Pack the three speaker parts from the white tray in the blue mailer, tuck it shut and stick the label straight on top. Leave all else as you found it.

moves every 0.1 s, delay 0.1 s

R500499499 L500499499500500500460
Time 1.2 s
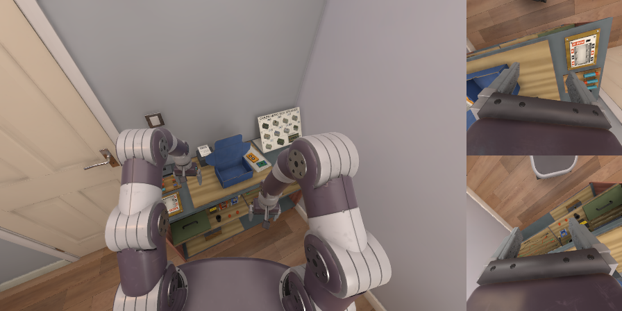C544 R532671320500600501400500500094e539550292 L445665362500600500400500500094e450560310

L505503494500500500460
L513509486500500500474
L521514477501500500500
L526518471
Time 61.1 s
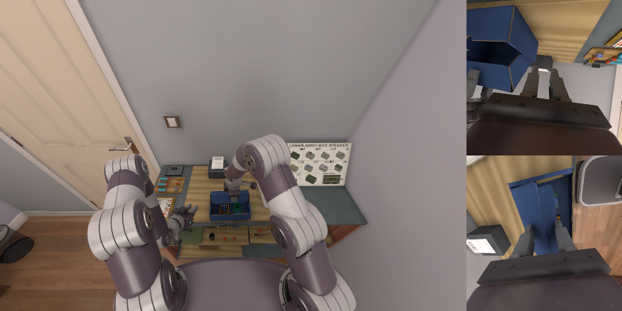C544 R501678351500598520505520402042e520563307 L451683339525557578405500530024e429584313

R501508491509500501500
R500509491509500501500
R500509491509500500500
R501509492510500500500
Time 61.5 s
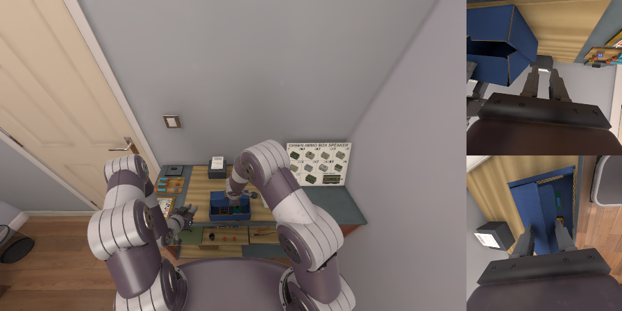C544 R501682348498594535505535406043e519567299 L451683339525557578405500530024e428584312

R502512493513500501500
R502514493515500501500e503525477
R502516493517500500500
R501516495517500501500
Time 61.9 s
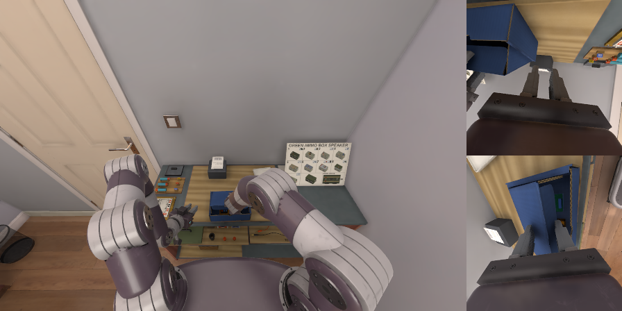C544 R501687346498585553504553415043e521578289 L451682339524557578405500530024e428584313

R501509497512500501500
R501503498
hold
hold
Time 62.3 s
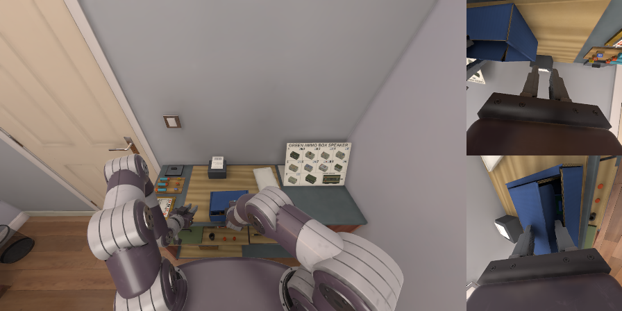C544 R501691345497576564504565424042e522584285 L451682339524557578405500530024e428584313

R501498500492500500500
R501497501484500499500
R500498498481500499500
R500501495481500500510
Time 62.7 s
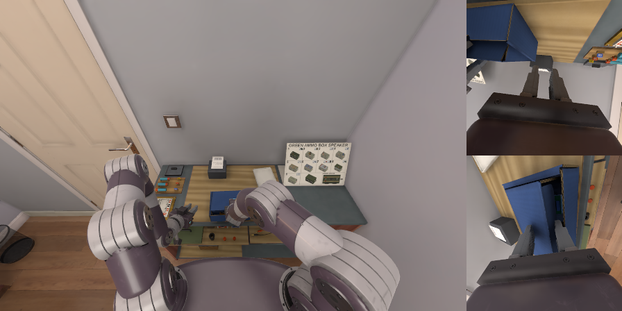C544 R501690345498585552504552415043e520578292 L451682339524557579405500530024e428584313

R500503493482500500500
R501504493483500499500
R501504494486500499511
R501504495490500500500
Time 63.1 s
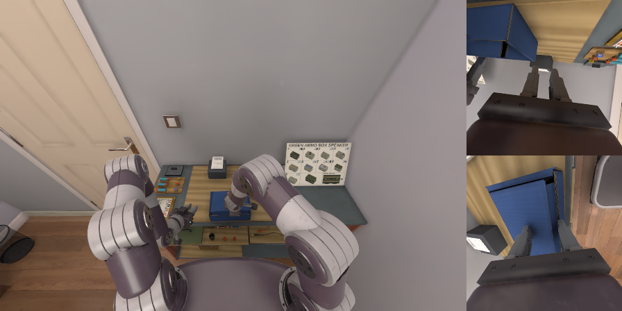C544 R501691341499596528505528404064e515571305 L451682339524557578405500530024e428584313

R500502497492500500500
R501503497493500500500
R503505496493500499500
R503505496492500499500
